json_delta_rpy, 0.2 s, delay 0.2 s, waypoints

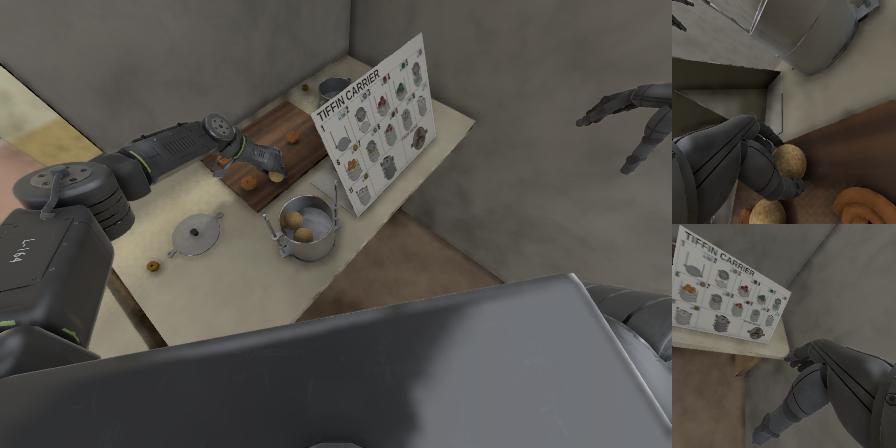R 322 -467 336, 0 0 -100, 100 0 0, 81, tips 13 -11 103, 18 89 104, 3 90 105, -11 90 102, -24 88 86. L 599 79 38, 29 -11 -95, 35 94 -1, 26, tips 13 -12 104, 12 -65 105, 5 -37 56, -8 -34 51, -18 -34 46. Base. Camera 116 -13 615, 45 -8 -89, -17 -98 0

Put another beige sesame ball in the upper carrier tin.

{"right": {"position": {"x": 0.3, "y": -0.1, "z": -0.1}, "rotation": {"roll": -0.1, "pitch": 0.0, "yaw": 0.0}}, "left": {"position": {"x": -35.8, "y": -17.3, "z": 60.3}, "rotation": {"roll": 0.4, "pitch": -0.2, "yaw": 0.5}, "grip": 0.14, "thumb": {"thumb_x": 0.6, "thumb_y": -6.1, "thumb_z": 0.0}, "index": {"index_x": 0.9, "index_y": 5.4, "index_z": 0.1}, "middle": {"middle_x": 0.0, "middle_y": 0.0, "middle_z": 1.0}, "ring": {"ring_x": 0.0, "ring_y": -0.3, "ring_z": -0.1}, "little": {"little_x": 0.2, "little_y": -0.1, "little_z": 0.1}}, "base": {"forward": 0.2, "left": -0.4, "turn_left": 0.0}}
